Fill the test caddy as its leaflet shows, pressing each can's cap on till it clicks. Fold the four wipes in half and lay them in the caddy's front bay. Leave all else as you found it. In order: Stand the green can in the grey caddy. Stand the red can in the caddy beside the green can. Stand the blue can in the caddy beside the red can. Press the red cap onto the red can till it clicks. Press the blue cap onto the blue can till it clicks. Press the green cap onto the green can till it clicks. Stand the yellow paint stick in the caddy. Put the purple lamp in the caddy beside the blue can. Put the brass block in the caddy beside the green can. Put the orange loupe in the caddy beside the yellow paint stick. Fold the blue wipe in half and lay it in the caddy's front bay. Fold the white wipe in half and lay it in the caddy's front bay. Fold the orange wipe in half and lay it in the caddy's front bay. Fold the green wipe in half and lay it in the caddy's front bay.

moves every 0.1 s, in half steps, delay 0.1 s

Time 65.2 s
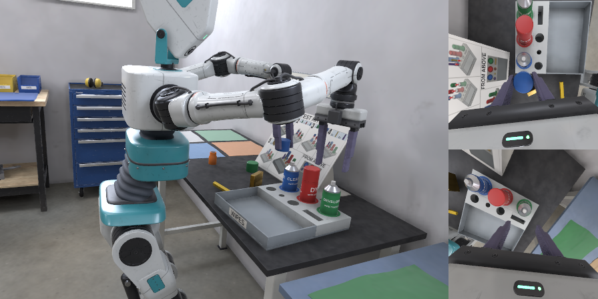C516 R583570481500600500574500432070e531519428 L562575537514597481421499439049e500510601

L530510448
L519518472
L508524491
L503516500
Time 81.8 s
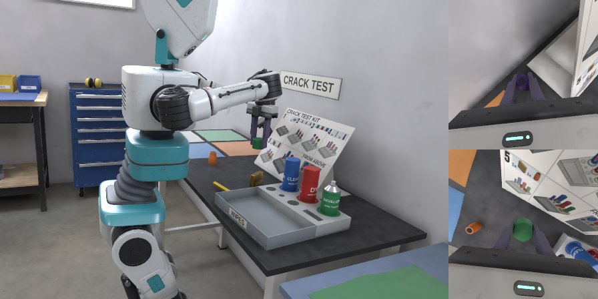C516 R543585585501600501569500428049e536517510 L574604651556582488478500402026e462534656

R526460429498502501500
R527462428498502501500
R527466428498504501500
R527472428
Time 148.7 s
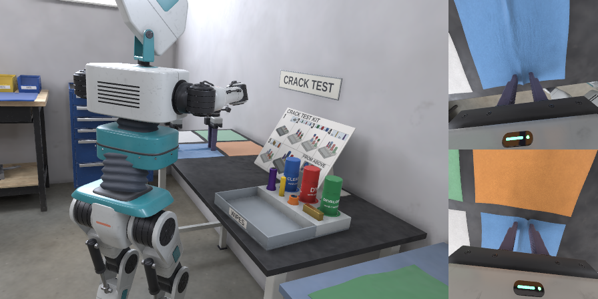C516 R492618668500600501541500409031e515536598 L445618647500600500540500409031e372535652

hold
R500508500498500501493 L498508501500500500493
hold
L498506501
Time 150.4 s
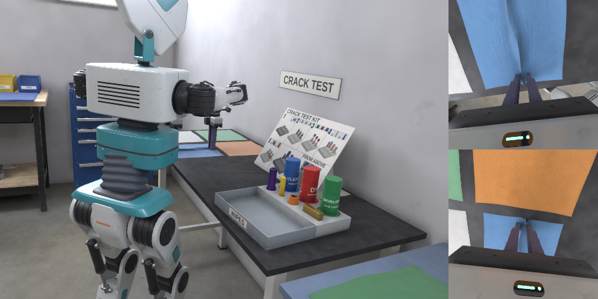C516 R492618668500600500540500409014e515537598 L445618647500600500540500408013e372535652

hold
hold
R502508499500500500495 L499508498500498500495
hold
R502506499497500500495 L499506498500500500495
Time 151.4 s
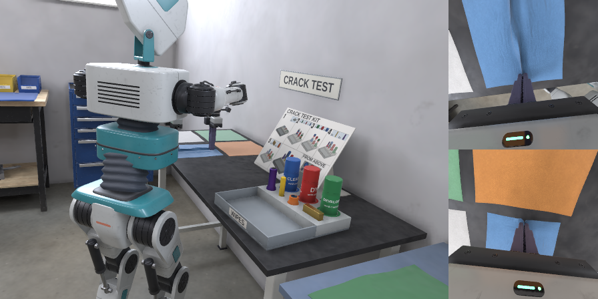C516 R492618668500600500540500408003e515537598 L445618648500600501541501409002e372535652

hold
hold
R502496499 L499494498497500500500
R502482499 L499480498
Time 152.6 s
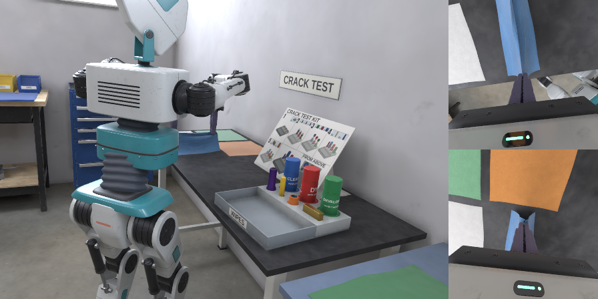C516 R492594668500600500541500409002e516524597 L445594647500600499541499409002e370524651

R505442493 L505444493
R510448487 L509448488
R518454481 L516454482500502503500e516472495
R525460473500502500500 L523460477e525468493
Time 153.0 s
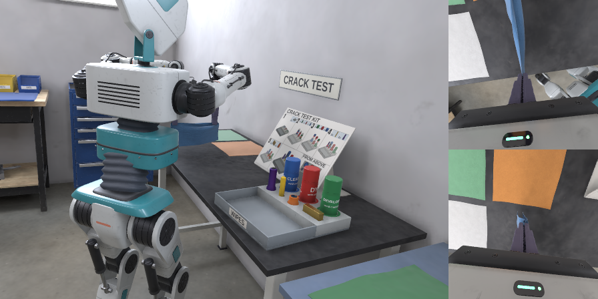C516 R494582666500600500540500408002e518518595 L447582645500600499540499408002e372518650

R531468465 L528468468500502500500e531476494
R536472459498502501500 L533472461500504500500
R539474456498504501500 L536474462500504500500
R540476453 L537476460
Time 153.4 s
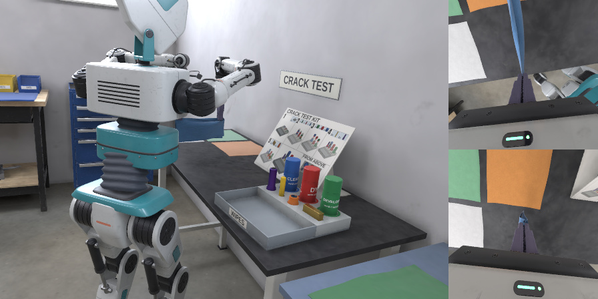C516 R502575657500600500538500408002e528514587 L454575637500600499538499408002e380513648

R540476453500502500500 L536476459500502500500
R538474455499504498500 L536474459500504500500
R538476455497504500500 L536474459500504500500
R541476455 L536476462500504500500
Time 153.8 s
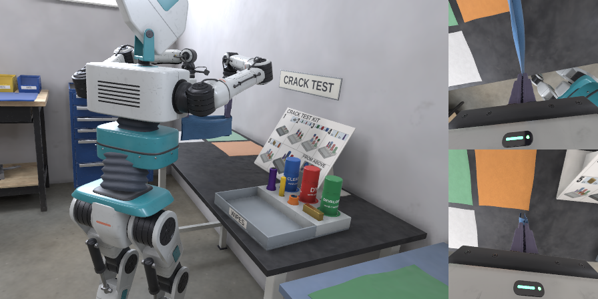C516 R510570647500600500536500407002e537511578 L463569628499600499536500407002e390510645

R541476455500502500500 L537476460
R540474453500504500500 L536476459500504500500
R540474453 L536476459500504500500
R539476456499504498500 L536476462
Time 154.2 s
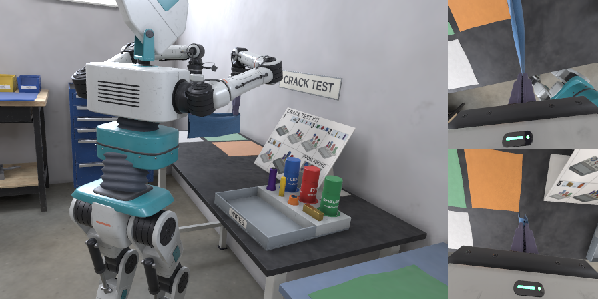C516 R519564637500600500534500406002e545510567 L471564619499600500534500406002e400506641

R535478460 L533478464499502498500
R530482467498502501500 L529480469500504500500
R523486474498502501500 L521486478
R516490482 L513490484500502500500
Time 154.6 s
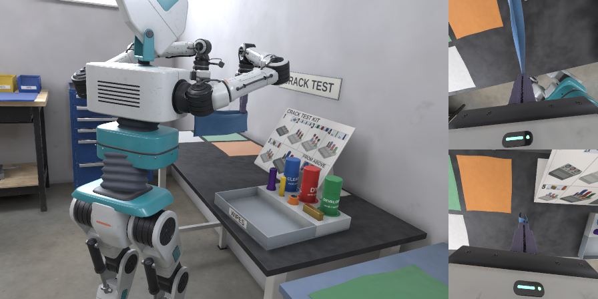C516 R526560629500600500532500405002e549509560 L477560613499600500532500405002e407504636

R508494491 L507494492
hold
hold
hold
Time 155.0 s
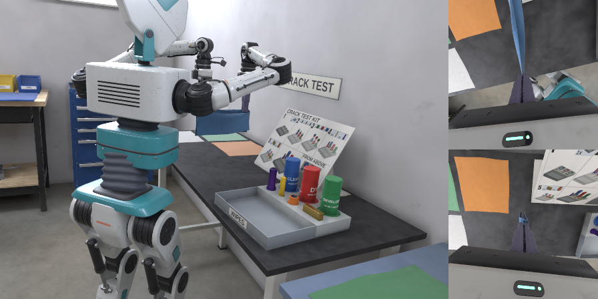C516 R527559628500600500532500405002e549509559 L478559612500600499532500405002e408503635

hold
hold
hold
hold
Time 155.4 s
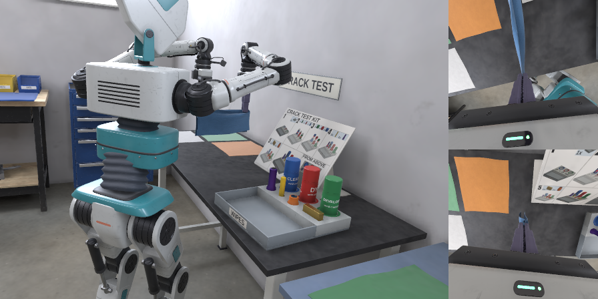C516 R527559628500600500532500405002e549509559 L478559612500600499532500405002e408503635

hold
hold
hold
hold
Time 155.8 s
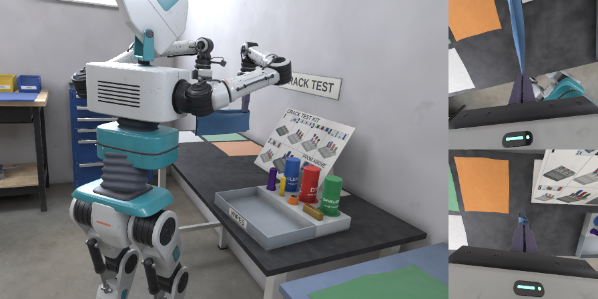C516 R527559628500600500532500405002e549509559 L478559612500600499532500405002e408503635

B500500496
B500500488
B500500480
B500500474
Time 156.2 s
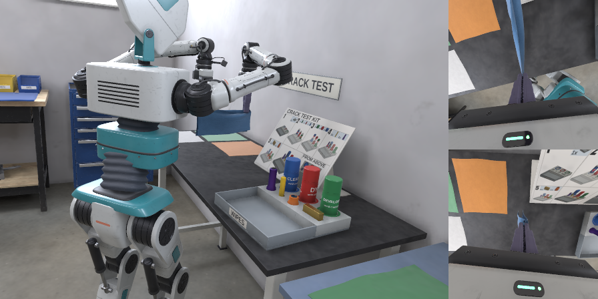C516 R530559625500600499529499404002e550509555 L481559610500600499529499404002e411503636

R502500499 L500500497 B500500467
B500500460
B500500453
R502500499 B500500447
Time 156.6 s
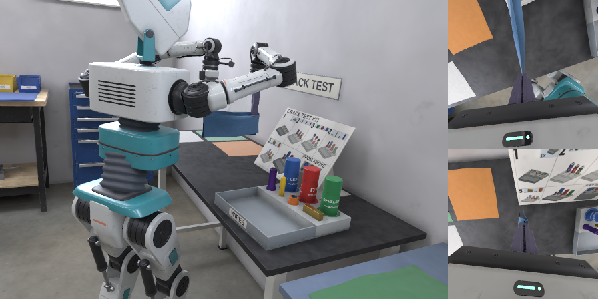C516 R539559611500600500517500401002e551509539 L489559602500600499517499401002e423503636

B500500441
B500500436
R500500497 B500500432
B500500428
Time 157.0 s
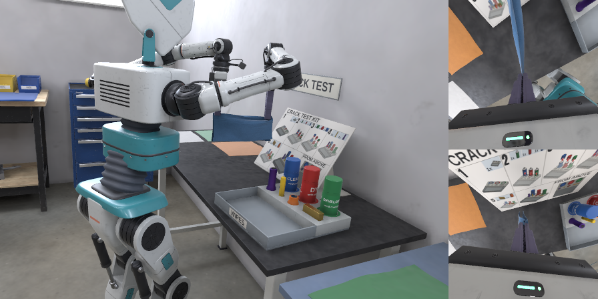C516 R551559587500600500498500400002e549509514 L500559588499600500497500400002e442503634

B500500425
B500500422
R500500500499502498500 B500500420
L500500497 B500500419
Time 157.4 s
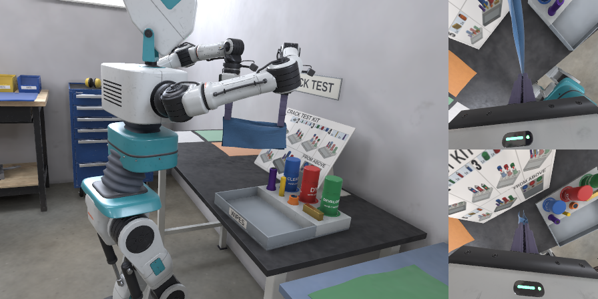C516 R559559555500600500473500404002e539509485 L509559569499600500474500403002e464503627

B500500418
R502500499500500500500 L500500500 B500500418
B500500419
B500500420
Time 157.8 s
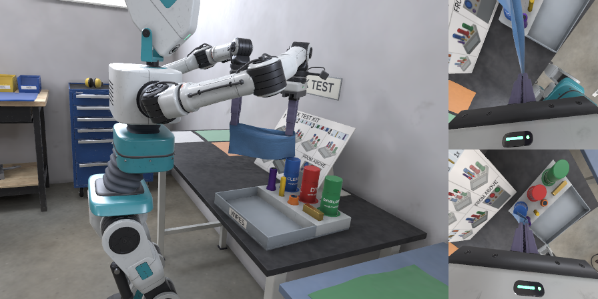C516 R558559520500600500450500413002e522509457 L514559546499600500450500413002e485503614

B500500422
B500500426
B500500429
B500500433
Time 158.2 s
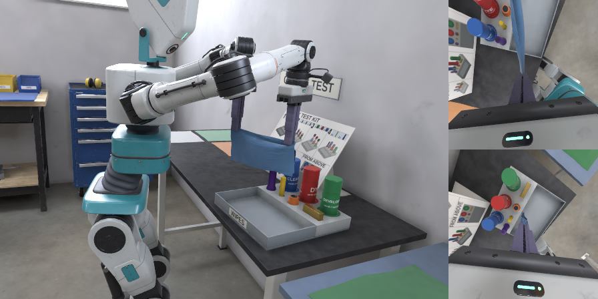C516 R550559489500600500431500427002e500509437 L513559524499600500432500427002e500503597

L498500501 B500500438
R501500502 B500500443
L500500503498500501500 B500500448
B500500455
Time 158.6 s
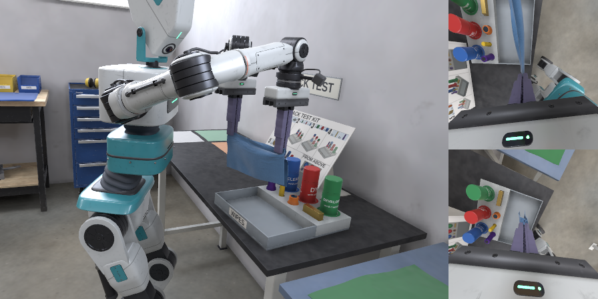C516 R539559467500600500420500441002e481509425 L509559509499600500420499440002e509503583

B500500462
B500500468
R501500502 B500500475
B500500483
